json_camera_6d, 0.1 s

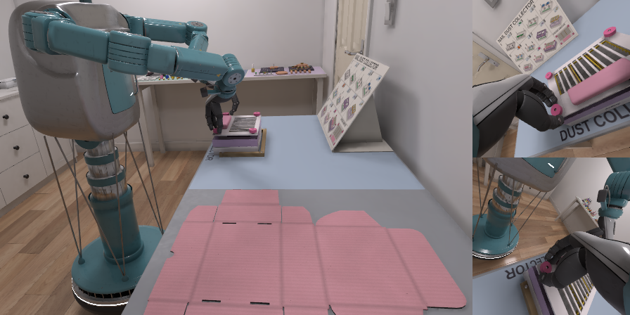R -65 -99 1078, 6 92 39, -43 -33 84, 29, tips 15 25 124, 24 69 125, 6 69 125. L -41 -177 1259, 6 92 38, -99 9 -6, 30, tips 16 -24 124, 23 -69 125, 6 -69 125. Base. Camera 418, -6 -92 -39
{"right": {"position": [-0.065, -0.099, 1.078], "rotation": [-0.900, 0.218, -0.379, -0.433, -0.331, 0.838], "gripper": 0.029, "thumb": [0.015, 0.025, 0.124], "index": [0.024, 0.069, 0.125], "middle": [0.006, 0.069, 0.125]}, "left": {"position": [-0.041, -0.177, 1.259], "rotation": [0.089, 0.370, -0.925, -0.994, 0.087, -0.062], "gripper": 0.030, "thumb": [0.016, -0.024, 0.124], "index": [0.023, -0.069, 0.125], "middle": [0.006, -0.069, 0.125]}, "base": [0.000, 0.000, 0.000]}

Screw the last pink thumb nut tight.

{"right": {"position": [-0.065, -0.099, 1.078], "rotation": [-0.639, 0.333, -0.693, -0.767, -0.203, 0.609], "gripper": 0.029, "thumb": [0.015, 0.024, 0.124], "index": [0.024, 0.068, 0.125], "middle": [0.006, 0.069, 0.125]}, "left": {"position": [-0.041, -0.177, 1.259], "rotation": [0.502, 0.304, -0.810, -0.863, 0.238, -0.445], "gripper": 0.029, "thumb": [0.016, -0.024, 0.124], "index": [0.023, -0.069, 0.125], "middle": [0.006, -0.069, 0.125]}, "base": [0.000, 0.000, 0.000]}
